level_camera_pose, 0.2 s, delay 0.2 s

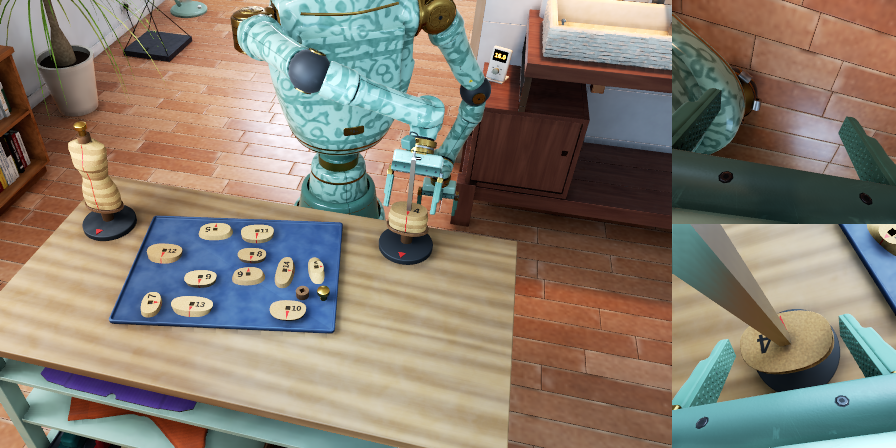R 169 898 1119, -18 77 -62, -96 0 29, 97. L 355 1400 1720, 0 100 0, 98 0 -21, 110. Base. Camera 1862, 0 65 76, 100 0 0
R542725530482577438404500529097 L589850680500600500598500479110 B500500500

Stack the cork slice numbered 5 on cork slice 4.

R541716545478577440406501534093
